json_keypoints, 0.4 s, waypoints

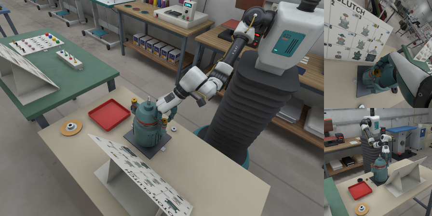R 582 -353 223, 0 0 -100, 74 -67 0, 19, tips 15 28 124, 24 63 126, 6 63 125, -10 40 59, -21 40 54. Base. Camera 1012 -185 770, -64 -28 -71, -47 88 8
{"arm": {"points": [581.3, -352.3, 342.6, 566.9, -339.6, 222.5, 596.2, -365.9, 222.7], "thumb": [15.5, 28.4, 124.2], "index": [23.5, 62.5, 125.8], "middle": [5.8, 63.0, 124.7], "ring": [-9.6, 40.0, 59.4], "little": [-21.2, 40.0, 53.6]}, "base": [0.0, 0.0, 0.000]}

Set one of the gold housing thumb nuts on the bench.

{"arm": {"points": [580.4, -352.6, 342.6, 568.5, -350.4, 222.6, 592.7, -355.0, 222.7], "thumb": [16.4, 46.8, 118.9], "index": [21.7, 51.1, 122.5], "middle": [6.3, 55.8, 121.7], "ring": [-10.6, 41.7, 55.9], "little": [-21.4, 41.6, 50.6]}, "base": [-0.1, -0.1, 0.000]}
